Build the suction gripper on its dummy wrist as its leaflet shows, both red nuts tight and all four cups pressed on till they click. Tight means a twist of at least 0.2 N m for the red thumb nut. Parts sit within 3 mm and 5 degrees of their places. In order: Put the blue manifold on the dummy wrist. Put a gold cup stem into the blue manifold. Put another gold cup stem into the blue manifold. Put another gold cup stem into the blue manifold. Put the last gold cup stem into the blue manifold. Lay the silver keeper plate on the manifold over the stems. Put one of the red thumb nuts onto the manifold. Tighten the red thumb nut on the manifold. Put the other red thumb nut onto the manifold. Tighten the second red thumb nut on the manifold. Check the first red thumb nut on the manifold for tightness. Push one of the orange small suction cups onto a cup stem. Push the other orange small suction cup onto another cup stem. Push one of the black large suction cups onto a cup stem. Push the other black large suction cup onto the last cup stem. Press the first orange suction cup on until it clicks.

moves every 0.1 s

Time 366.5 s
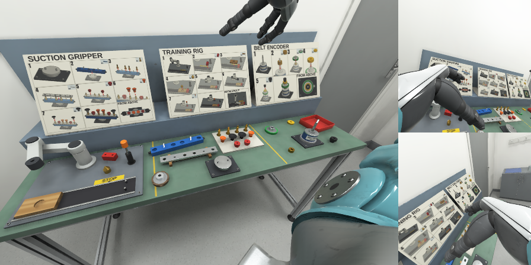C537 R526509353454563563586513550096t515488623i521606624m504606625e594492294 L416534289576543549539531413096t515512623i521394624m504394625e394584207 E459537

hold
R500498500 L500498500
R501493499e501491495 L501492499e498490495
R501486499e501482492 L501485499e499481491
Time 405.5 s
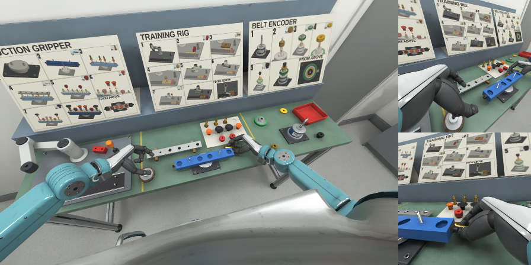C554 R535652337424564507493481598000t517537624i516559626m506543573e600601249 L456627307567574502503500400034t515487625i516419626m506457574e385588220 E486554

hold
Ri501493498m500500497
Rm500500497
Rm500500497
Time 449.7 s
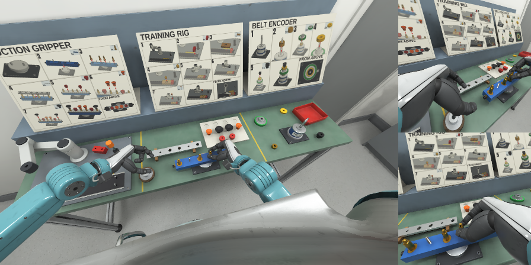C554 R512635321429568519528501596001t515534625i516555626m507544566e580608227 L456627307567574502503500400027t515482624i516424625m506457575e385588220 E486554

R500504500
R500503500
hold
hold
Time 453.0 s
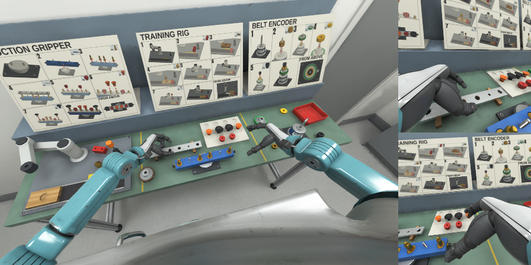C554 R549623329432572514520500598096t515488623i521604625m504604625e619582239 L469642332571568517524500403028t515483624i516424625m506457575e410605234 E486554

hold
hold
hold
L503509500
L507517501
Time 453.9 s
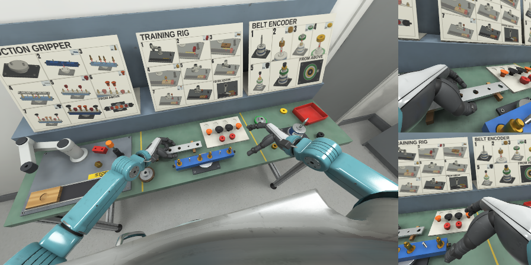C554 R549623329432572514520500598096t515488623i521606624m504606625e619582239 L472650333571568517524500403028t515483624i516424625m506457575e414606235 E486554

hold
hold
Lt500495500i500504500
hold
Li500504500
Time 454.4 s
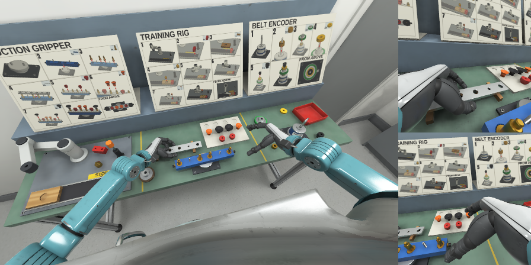C554 R549624329432572514520500598096t515488623i521606624m504606625e619582239 L472650333571568517524500403023t515479624i516427625m506457575e414607235 E486554

Lt500496500i500504500
hold
Lt500497500i499504500
Lt500497500i499504500
Lt500496500i500501500
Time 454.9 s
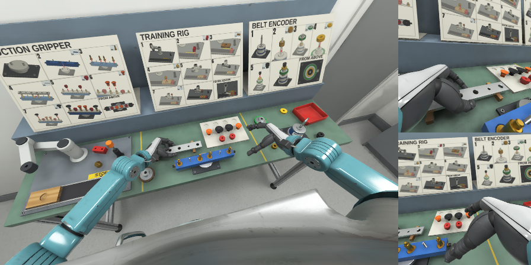C554 R549624329432572514520500598096t515488623i521606624m504606625e619582239 L472650333571568517524500403017t515475624i515430625m506457574e414607235 E486554

Li500499500
Lt500497499i501505499m500500499
Lt500490497i501513497m500500497
Lt501483495i502520494
Lt501482495i502519494m500500497
Lt502482495m500500497
Li503518495m500500497
Lm500500497
Lm500500497
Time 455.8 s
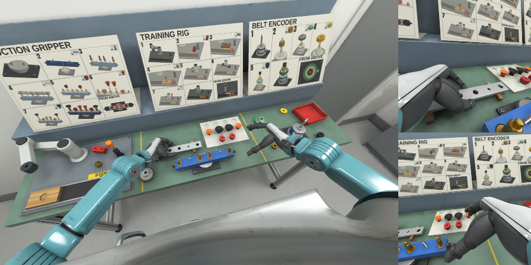C554 R549624329432572514520500598096t515488623i521606624m504606625e619582239 L472650333571568517524500403014t515474624i515432625m506457569e414607235 E486554

L500495499
L501485499m500500497
L503471500
L505458499m500500497
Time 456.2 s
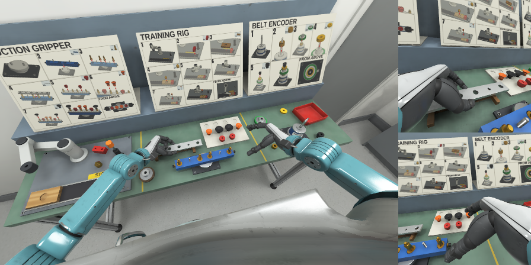C554 R549623329432572514520500598096t515488623i521606624m504606625e619582239 L473643333571568517524500403014t515474624i515433625m506456565e413607234 E486554

L513455495
L524461490e510504500
L536474485m500499499e520508498
L545488481e531511493
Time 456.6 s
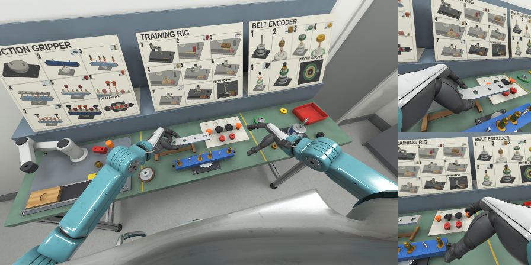C554 R549623329432572514520500598096t515488623i521606624m504606625e619582239 L482627328571568518524500403014t515474624i515433625m506456563e418608234 E486554

L548497480500499500500e535511491
L546500481e528507495
L537502485e520504497
L525505490e515503497
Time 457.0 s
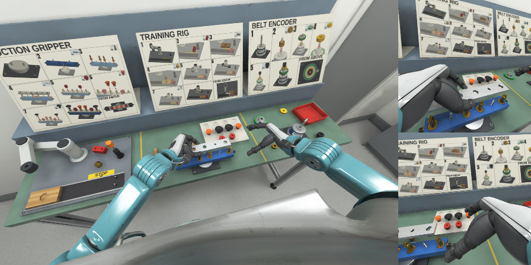C554 R549624329432572514520500598096t515488623i521606624m504606625e619582239 L501627321570569518526500403015t515474624i515433625m506456563e430612231 E486554

L514507494
L507506497
L502504499
L500503499
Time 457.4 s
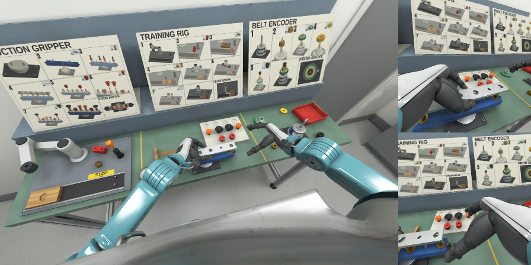C554 R549623329432572514520500598096t515488623i521606624m504606625e619582239 L505630319571568518525500403015t515474624i515433625m506456563e433612230 E486554

hold
hold
hold
L500504500499500500500
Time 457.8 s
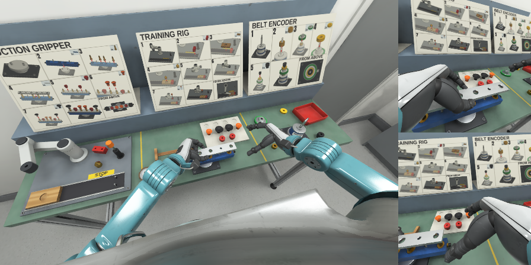C554 R549623329432572514520500598096t515488623i521606624m504606625e619582239 L505630319571569518525499403015t515474624i515433625m506456563e433613229 E486554

L500508500
L500508500
L499508500
L499510500
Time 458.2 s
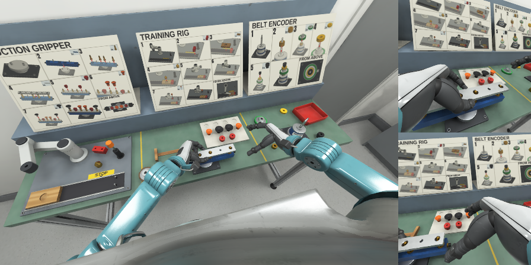C554 R549623329432572514520500598096t515488623i521606624m504606625e619582239 L505634319571569518525499403015t515474624i515433625m506456563e433613229 E486554

L500511500500499500500
L500511500
L500510500
L500509500
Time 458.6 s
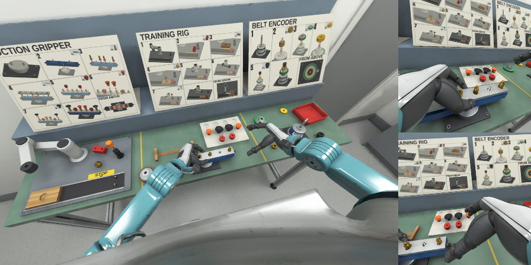C554 R549623329432572514520500598096t515488623i521606624m504606625e619582239 L505639319570569518526499403015t515474624i515433625m506456563e434613228 E486554

L500506500
L500504500
L500503500
hold
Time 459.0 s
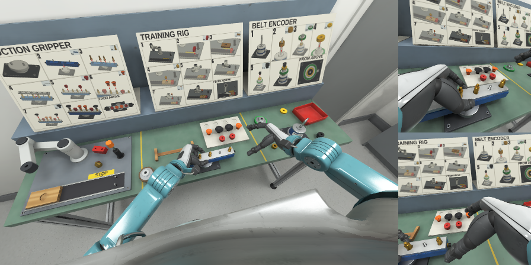C554 R549623329432572514520500598096t515488623i521606624m504606625e619582239 L505640319571568518526499403015t515474624i515433625m506456563e434613228 E486554

hold
R498500505502493497500t500511501i500495501m500494500 Lt501490498i501509498
R496500508504487493500t500516501i500489501m500488500 Lt499500500i500500501
R496501510505484492500t500516501i500488501m500487500 Lt500501500i500499500
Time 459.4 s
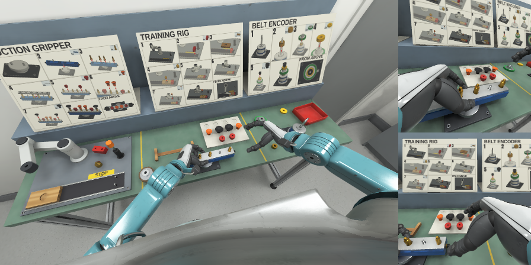C554 R548624331435576508507495600083t515500624i521597626m504598625e622579245 L505640319571568518526499403017t515475624i515431626m506456563e434613228 E486554

R496500509505484492500t500513500i500488500m500487500 L499500499t500502500i500499500
R496499509505484492500t500513500i500489500m500487500 L496492498t500502500i500498499
R495500509505484492500t500513500i500489500m500488500 L492484498t500503500i500498500
R495500509505484492500t500512500i500488500m500488500 L485479496t500508500i500492500m500501504
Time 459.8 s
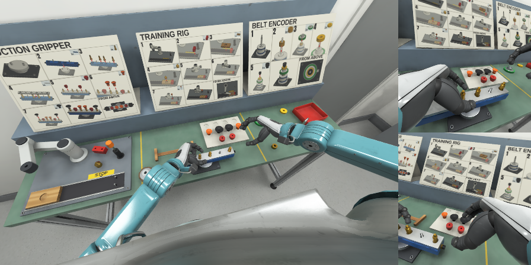C554 R546624334444583499482488598054t515515624i521584626m504582625e626568260 L502636318570569518526499404020t515477624i515429625m506456563e433613227 E486554

R496500509505484492500t500503500i500488500m500489500 L478478494501501498500m500500506e475496497
R496500509505484491500t500502500i500495500m500495500 L466483491502501495500m500500506e461493490
R496501509505484491500t500502500i500495500m500496500 L454490488502500494500t500503500m500500506e452488482
R496502509505484492500i500498500 L452500487502500495500m500500505
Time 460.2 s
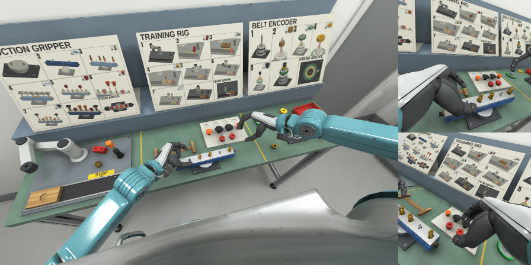C554 R545625338456590494458485589041t515519624i521575626m504574625e626561272 L486629314574564520526500403030t515484624i515422625m506456571e418610223 E486554

R495502509505483492500t500502500i500497500m500499500 L458509488501501496500m500500504
R495503508505483492500i500499500 L466518491m500500503
R494503508505484492500 L475522494
R495504508505484492500 L491521498
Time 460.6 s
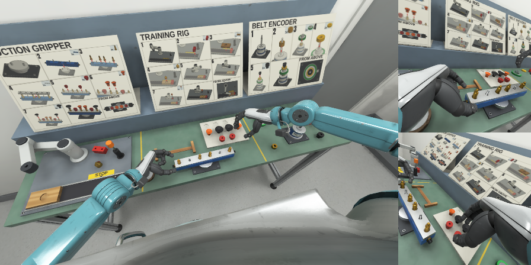C554 R543626342469595491435486575039t515520624i521573626m504573625e622565277 L473637311576562519525499403031t515485624i515422625m506456574e404604216 E486554

R495505508505483491500 L506519501
R495506508506484491500 L513517503
R495507508505484492500 L513514503
R495508508505484492500 L508508502
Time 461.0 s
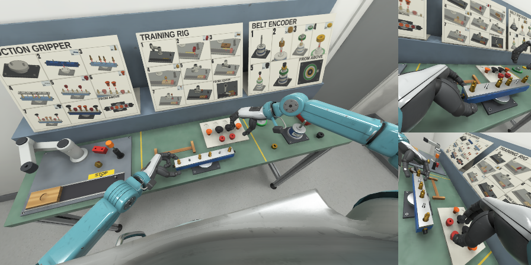C554 R541629345483598493418490556039t515520624i521573626m504574625e617570283 L478644312576562519525499403031t515485624i515422625m506456574e409606217 E486554

R495507508505484492500 L503503501
R495508508505484491500
R495510508505485492500
R496514506504487494500
